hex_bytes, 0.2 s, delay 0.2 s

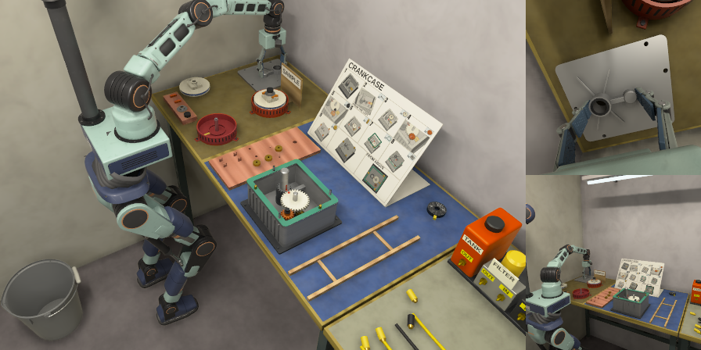R 38 1037 1705, 0 100 0, -86 0 -51, 93. Base. Camera 1061, 0 70 72, 100 0 0

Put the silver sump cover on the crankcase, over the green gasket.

7FC82276B8008008006C1800800800
